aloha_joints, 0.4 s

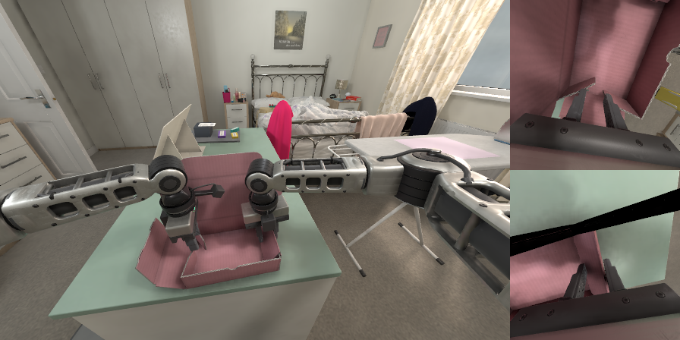R joints 85 26 -96 98 82 -89 70, 430 -92 46, 1 -12 -99, 5 -99 12, 32. L joints 81 35 -86 105 81 -87 -17, 428 105 72, 5 -4 -100, -100 -6 -4, 32. Torso joints 364. Base. Head -8 32. Camera 127 -12 459, 84 -12 -53, -14 -99 0
[1.415, 0.613, -1.506, 1.837, 1.414, -1.524, -0.292, 0.29, 1.484, 0.452, -1.675, 1.710, 1.429, -1.548, 1.225, 0.29, 0.364, 0.000, 0.000, 0.000, -0.140, 0.560]

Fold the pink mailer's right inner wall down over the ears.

[1.395, 0.604, -1.521, 1.821, 1.431, -1.525, -0.307, 0.29, 1.477, 0.441, -1.698, 1.693, 1.411, -1.562, 1.224, 0.28, 0.363, 0.000, 0.000, 0.000, -0.140, 0.559]
